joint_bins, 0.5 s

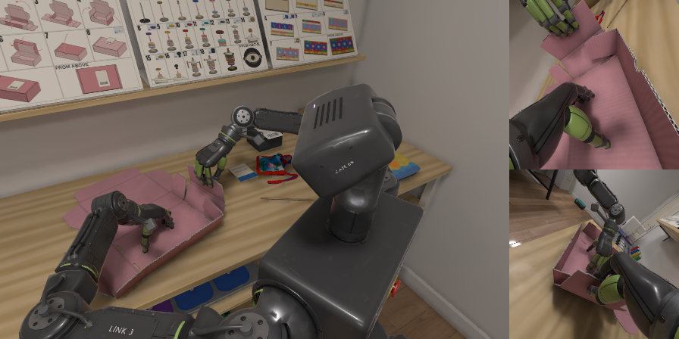R joints 85 54 -77 96 117 -62 -44, 485 -155 876, 5 15 -99, 18 97 16, 0, tips 14 36 124, 21 47 125, 4 51 124, -12 52 122, -28 55 111. L joints 77 27 -81 79 99 -57 -36, 531 24 766, 2 -2 -100, -17 99 -3, 91, tips 14 7 124, 21 -99 126, 4 -99 126, -12 -100 122, -28 -100 105. Torso joints 265. Base. Camera -79 387 1466, 49 -66 -57, -79 -61 2

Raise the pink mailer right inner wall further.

141 99 119 123 105 120 161 0 128 128 128 128 128 128 128 128 128 128 128 128 128 126 128 128 128 128 128 128 128 128 202 128 128 128 128 128 128 128 128 127 128 128 128 128 128 128 128 128 128 128
